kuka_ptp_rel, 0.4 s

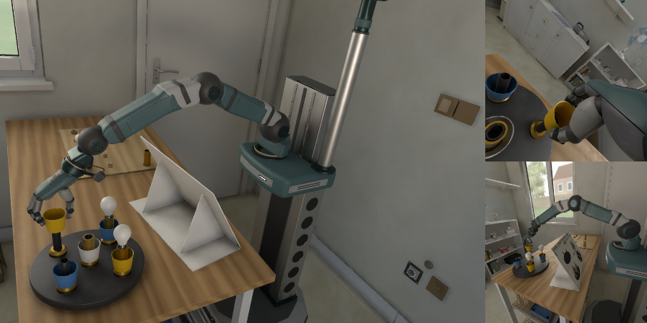R joints -3 57 61 25 0, 808 52 151, 0 0 -100, 100 5 0, 47, tips 15 13 124, 21 75 125, 4 74 126. Torso joints 614. Base. Camera 878 967 796, -53 -73 -44, -84 52 14

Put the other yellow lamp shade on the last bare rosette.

PTP_REL {A1 -0.01, A2 4.67, A3 -0.23, A4 -4.44, A5 0.00}
GRIP(31.8)
